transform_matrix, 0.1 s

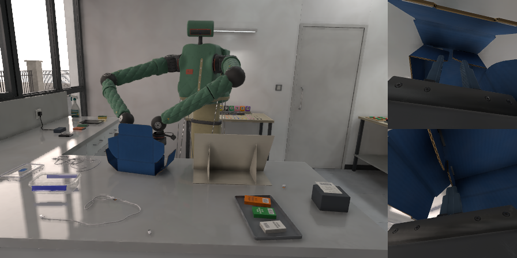R 860 -153 91, 35 5 -94, -13 99 0, 0. L 794 69 79, 0 0 -100, 99 14 0, 36. Base. Camera 2007 823 590, -89 -39 -23, -41 91 2
right matrix: -0.927 -0.132 0.351 0.860 -0.123 0.991 0.046 -0.153 -0.354 -0.001 -0.935 0.091; gripper: 0.000
left matrix: -0.136 0.991 0.000 0.794 0.991 0.136 0.005 0.069 0.005 0.001 -1.000 0.079; gripper: 0.036
base: 0.000 0.000 0.000

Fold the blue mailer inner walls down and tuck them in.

right matrix: -0.918 -0.132 0.375 0.854 -0.124 0.991 0.045 -0.175 -0.378 -0.005 -0.926 0.127
left matrix: -0.136 0.991 -0.003 0.792 0.991 0.136 0.005 0.070 0.006 -0.002 -1.000 0.068; gripper: 0.038
